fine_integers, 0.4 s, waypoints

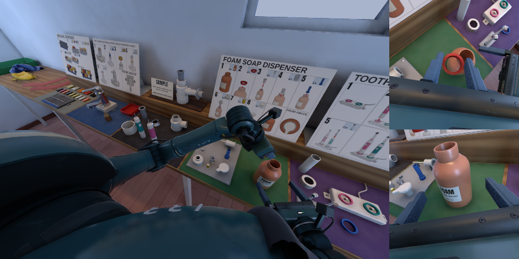R 408 -137 79, 85 46 -27, 48 -88 1, 110. L 466 -67 179, 39 -55 -74, -82 -58 0, 39. Base. Camera 103 37 548, 64 32 -69, 45 -89 0
40762,-13747,7853,-22223,-5767,-16907,11000,46551,-6715,17945,23566,-12206,9176,3942,0,0,0

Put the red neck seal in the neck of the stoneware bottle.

40767,-13804,7828,-22216,-5770,-16906,11000,45793,-10967,17815,23127,-12698,9046,3011,-70,-4,-5
